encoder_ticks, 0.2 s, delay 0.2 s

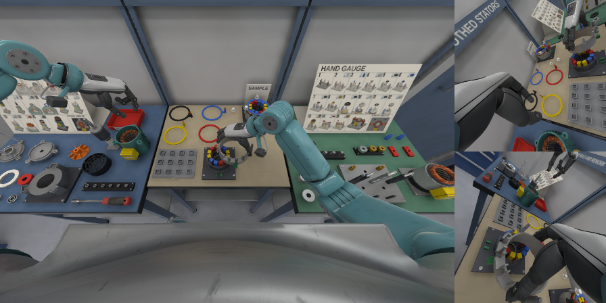R joints 29 14 -36 109 39 -83 -15, 417 -26 130, 0 0 -100, 47 88 0, 96, tips 16 -18 120, 22 112 121, 4 110 124. L joints 67 71 -61 102 93 -59 -19, 481 324 253, 0 0 -100, -71 71 0, 14, tips 15 -26 125, 15 -68 126, 6 -43 74. Torso joints 392. Base. Camera 110 0 612, 51 0 -86, 0 -100 0
2377,2206,1638,3286,2494,1099,1882,96,16,-18,120,22,112,121,4,110,124,2807,2854,1356,3211,3110,1371,1834,14,15,-26,125,15,-68,126,6,-43,74,392,0,0,2048

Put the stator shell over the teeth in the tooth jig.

2439,2172,1486,3206,2420,1195,2038,96,14,-6,123,21,98,125,5,101,125,2806,2854,1356,3211,3111,1373,1834,14,15,-26,125,15,-67,126,6,-44,74,392,0,0,2048
